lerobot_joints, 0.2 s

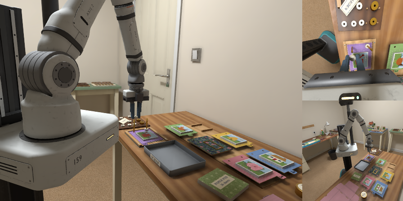R joints -79 28 129 0 23 121, 138 397 97, 0 1 -100, 68 74 1, 19. Torso joints 542. Base. Camera 477 -403 363, -31 93 -22, 94 32 4
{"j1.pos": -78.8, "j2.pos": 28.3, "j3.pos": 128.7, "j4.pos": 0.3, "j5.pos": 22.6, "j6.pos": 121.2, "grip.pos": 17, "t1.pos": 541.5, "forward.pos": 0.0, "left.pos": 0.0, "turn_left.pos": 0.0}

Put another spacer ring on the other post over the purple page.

{"j1.pos": -79.4, "j2.pos": 28.9, "j3.pos": 128.4, "j4.pos": 0.3, "j5.pos": 22.2, "j6.pos": 121.8, "grip.pos": 10, "t1.pos": 541.5, "forward.pos": 0.0, "left.pos": 0.0, "turn_left.pos": 0.0}
